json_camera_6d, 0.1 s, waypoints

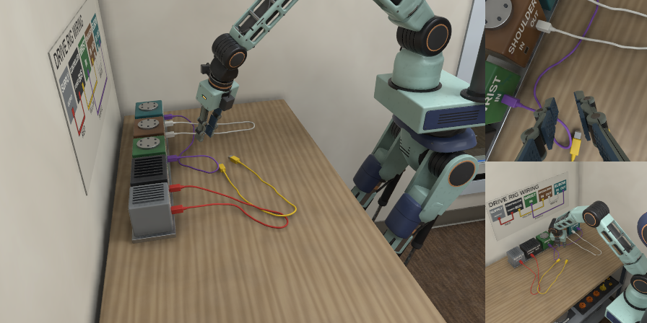R -108 -86 1238, -27 65 71, 69 -38 62, 28. Base. Camera 649, -3 -86 -51
{"arm": {"position": [-0.108, -0.086, 1.238], "rotation": [-0.675, -0.653, 0.344, 0.686, -0.385, 0.617], "gripper": 0.028}, "base": [0.000, 0.000, 0.000]}

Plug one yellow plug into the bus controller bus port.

{"arm": {"position": [-0.076, -0.058, 1.209], "rotation": [-0.447, -0.751, 0.486, 0.879, -0.268, 0.395], "gripper": 0.028}, "base": [0.000, 0.000, 0.000]}
